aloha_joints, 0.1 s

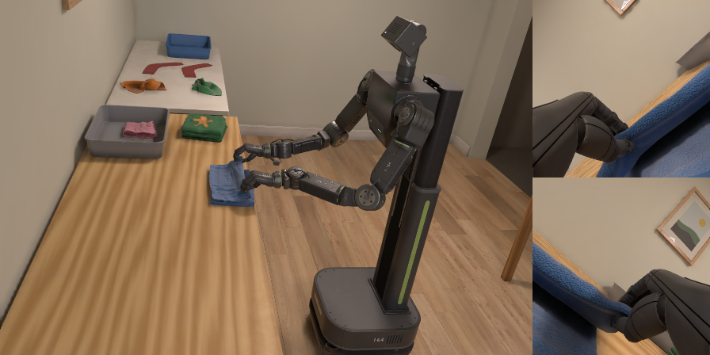R joints 17 21 -34 88 -48 -32 76, 631 -159 51, 71 -1 -70, 70 -1 71, 1, tips 12 34 103, 16 49 105, 3 48 104, -10 43 102, -23 45 91. L joints 21 15 -43 85 -52 -40 79, 625 77 51, 71 -1 -71, -71 0 -71, 0, tips 13 -31 105, 18 -43 106, 1 -42 107, -11 -38 102, -24 -40 92. Torso joints 744. Base. Camera 847 1742 964, -16 -88 -46, -99 13 10
[0.369, 0.255, -0.759, 1.481, -0.904, -0.702, 1.383, 0.00, 0.013, -0.031, 0.105, 0.018, -0.043, 0.106, 0.001, -0.042, 0.107, -0.011, -0.038, 0.102, -0.024, -0.040, 0.092, 0.294, 0.369, -0.594, 1.529, -0.834, -0.557, 1.332, 0.02, 0.012, 0.034, 0.103, 0.016, 0.049, 0.105, 0.003, 0.048, 0.104, -0.010, 0.043, 0.102, -0.023, 0.045, 0.091, 0.744, 0.000, 0.000, 0.000]

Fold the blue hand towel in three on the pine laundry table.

[0.363, 0.258, -0.758, 1.483, -0.911, -0.701, 1.388, 0.00, 0.018, -0.065, 0.087, 0.015, -0.023, 0.095, 0.004, -0.031, 0.100, -0.011, -0.038, 0.102, -0.023, -0.041, 0.092, 0.287, 0.365, -0.592, 1.530, -0.845, -0.557, 1.337, 0.00, 0.017, 0.060, 0.089, 0.016, 0.032, 0.098, 0.004, 0.042, 0.101, -0.010, 0.043, 0.102, -0.023, 0.045, 0.091, 0.744, 0.000, 0.000, 0.000]
